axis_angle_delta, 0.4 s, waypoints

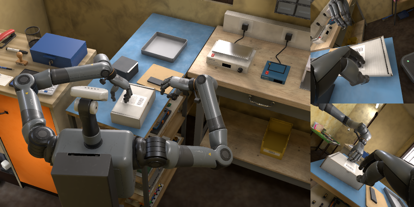R 521 -248 1018, 16 55 -82, 22 79 57, 18, tips 17 30 124, 25 64 124, 6 64 124, -14 64 121. L 524 -20 971, -11 17 -98, -18 97 19, 39, tips 17 -18 123, 26 -75 125, 6 -72 124, -15 -75 121. Base. Camera -855 -299 2282, 72 5 -69, 6 -100 -2

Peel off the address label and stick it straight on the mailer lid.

right position: 0.0 -0.1 -0.1; gripper: 1.8; thumb: 0.0 0.0 0.0; index: 0.0 -0.1 0.0; middle: 0.0 0.0 0.0; ring: 0.0 0.0 0.0
left position: -2.1 -5.1 -0.6; rotation: 0.67 0.74 -0.08 1.1; gripper: 4.0; thumb: 0.0 0.0 0.0; index: 0.0 0.0 -0.1; middle: 0.0 -0.4 0.2; ring: 0.0 0.0 0.0
